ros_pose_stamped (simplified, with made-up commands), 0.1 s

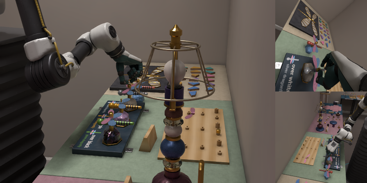R 350 -367 110, -5 -19 -98, 97 -26 1, 4, tips 18 33 106, 18 61 108, 7 43 74, -10 40 66, -21 39 60. Base. Camera -899 -967 526, 87 40 -30, 41 -91 0
pose: {position: {x: 0.3496, y: -0.3669, z: 0.1104}, orientation: {x: 0.790, y: 0.606, z: -0.076, w: 0.062}}
gripper: {position: 0.0039}
thumb: {thumb_x: 0.0179, thumb_y: 0.0330, thumb_z: 0.1062}
index: {index_x: 0.0183, index_y: 0.0607, index_z: 0.1081}
middle: {middle_x: 0.0066, middle_y: 0.0430, middle_z: 0.0742}
ring: {ring_x: -0.0097, ring_y: 0.0398, ring_z: 0.0660}
little: {little_x: -0.0210, little_y: 0.0388, little_z: 0.0596}
base: {forward: 0.0000, left: 0.0000, turn_left: 0.000}

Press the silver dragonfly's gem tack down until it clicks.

pose: {position: {x: 0.3489, y: -0.3672, z: 0.1149}, orientation: {x: 0.791, y: 0.607, z: -0.053, w: 0.042}}
gripper: {position: 0.0009}
thumb: {thumb_x: 0.0182, thumb_y: 0.0340, thumb_z: 0.1061}
index: {index_x: 0.0188, index_y: 0.0558, index_z: 0.1082}
middle: {middle_x: 0.0066, middle_y: 0.0431, middle_z: 0.0745}
ring: {ring_x: -0.0097, ring_y: 0.0398, ring_z: 0.0661}
little: {little_x: -0.0209, little_y: 0.0395, little_z: 0.0596}
